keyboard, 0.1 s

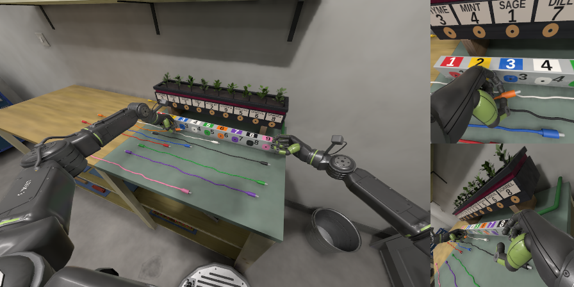R 227 396 424, -96 21 16, 17 1 99, 8, tips 17 30 106, 18 64 107, 6 44 74, -10 40 66, -22 39 60. L -210 469 608, 47 88 -5, 8 -10 -99, 2, tips 18 -34 106, 21 -57 108, 7 -44 65, -9 -40 59, -21 -40 53. Base. Camera 505, 0 68 74, 100 0 0

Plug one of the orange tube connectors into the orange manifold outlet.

L> d6 r11 s6 k2 q3 l1 x2 thumb 0 1 1 middle 0 -1 -1
